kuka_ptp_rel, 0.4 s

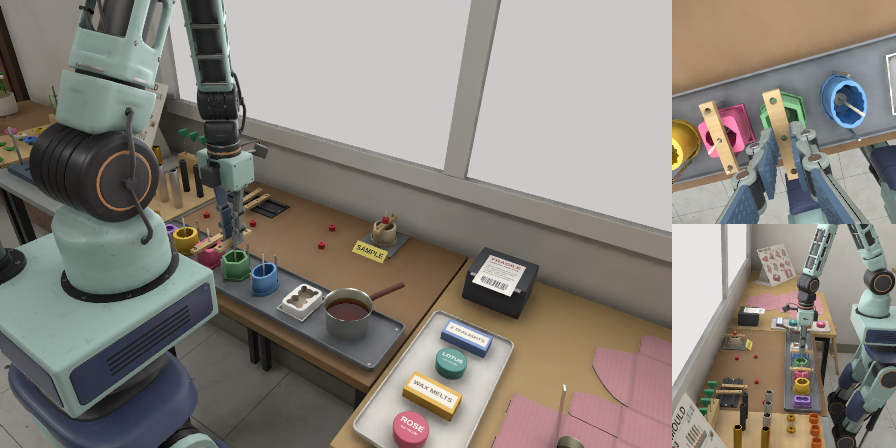R joints -3 25 18 138 -23 21 41, 331 109 113, 0 -1 -100, 0 -100 1, 15. Torso joints 421. Base. Camera -229 -519 634, 72 47 -52, 56 -83 3

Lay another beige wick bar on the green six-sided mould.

PTP_REL {A1 -1.50, A2 1.66, A3 -1.70, A4 -0.03, A5 -1.28, A6 -1.72, A7 1.17}
GRIP(8.1)
